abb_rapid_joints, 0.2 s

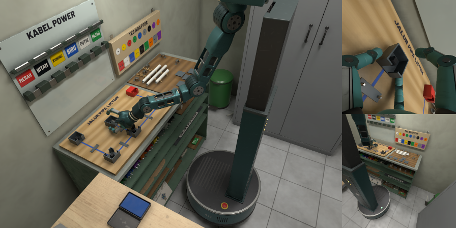R joints -43 18 67 1 -35 83, 565 329 908, 90 -2 -43, 20 -87 46, 75, tips 0 -46 153, 39 23 152, -40 23 153. Torso joints 773. Base. Camera -208 988 1823, 38 -62 -68, -88 -47 -6
MoveAbsJ [-43.2,18.3,67.5,1.1,-34.5,83.4], vmax, fine, tool0;
g_MoveTo 74.9;
Set_thumb [0.0,-46.2,152.6];
Set_index [39.2,22.6,152.3];
Set_middle [-39.7,22.9,152.7];
Set_torso [773.0];
Set_base [0.0,0.0,0.0];

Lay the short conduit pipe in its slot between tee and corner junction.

MoveAbsJ [-43.1,18.1,68.4,1.1,-35.3,83.4], vmax, fine, tool0;
g_MoveTo 74.5;
Set_thumb [0.0,-46.1,152.6];
Set_index [39.2,22.9,152.3];
Set_middle [-39.2,22.9,152.6];
